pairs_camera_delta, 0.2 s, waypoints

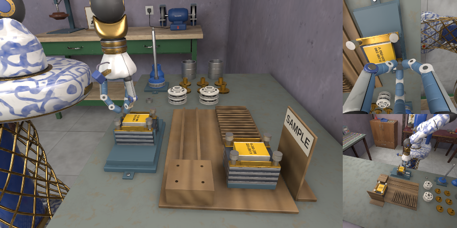R -130 -18 603, 3 88 47, -72 -30 62, 12, tips 0 -14 146, 12 7 146, -13 7 146. Base. Camera 355, -3 -88 -47

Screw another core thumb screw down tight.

position x=+0 y=+0 z=+0 rotation rx=+1.1 ry=+16.6 rz=+9.0 grip=-2 middle middle_x=+0 middle_y=+0 middle_z=+0 | base forward=+0 left=+0 turn_left=+0.0
